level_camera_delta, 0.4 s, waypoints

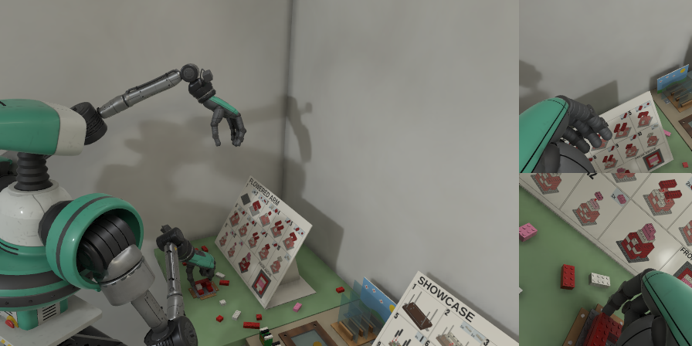R -162 850 1120, -1 100 2, 87 0 50, 28, tips 16 16 124, 15 75 125, 6 45 63, -10 43 56, -22 42 51. L -79 379 1146, 5 94 -35, -91 -10 -40, 45, tips 15 -17 124, 21 -77 125, 4 -77 125, -13 -77 122, -28 -80 109. Base. Camera 878, 1 38 92, 100 -3 0

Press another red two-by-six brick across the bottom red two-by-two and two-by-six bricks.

R498497499500500500505t500496500i500503500r500500500l501500501 L500500500500500500501t500500500i500500500m500500500l500500500
